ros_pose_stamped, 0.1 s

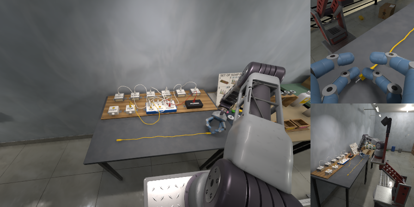R 571 -248 49, -63 60 -50, 69 73 0, 22, tips 18 -19 131, 18 19 130, -18 7 144, -18 -13 147. Base. Head -6 45. Camera 231 182 692, 71 -7 -70, -10 -100 0
pose: {position: {x: 0.5707, y: -0.2483, z: 0.0487}, orientation: {x: -0.319, y: -0.804, z: -0.187, w: 0.466}}
gripper: {position: 0.0223}
thumb: {thumb_x: 0.0184, thumb_y: -0.0191, thumb_z: 0.1307}
index: {index_x: 0.0184, index_y: 0.0192, index_z: 0.1304}
middle: {middle_x: -0.0184, middle_y: 0.0069, middle_z: 0.1439}
ring: {ring_x: -0.0184, ring_y: -0.0127, ring_z: 0.1471}
base: {forward: 0.0000, left: 0.0000, turn_left: 0.000}
head: {pan: -0.100, tilt: 0.780}

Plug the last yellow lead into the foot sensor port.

pose: {position: {x: 0.5712, y: -0.2492, z: 0.0488}, orientation: {x: -0.383, y: -0.776, z: -0.224, w: 0.449}}
gripper: {position: 0.0224}
thumb: {thumb_x: 0.0184, thumb_y: -0.0193, thumb_z: 0.1308}
index: {index_x: 0.0184, index_y: 0.0196, index_z: 0.1305}
middle: {middle_x: -0.0184, middle_y: 0.0068, middle_z: 0.1439}
ring: {ring_x: -0.0184, ring_y: -0.0131, ring_z: 0.1467}
base: {forward: 0.0000, left: 0.0001, turn_left: 0.000}
head: {pan: -0.101, tilt: 0.780}
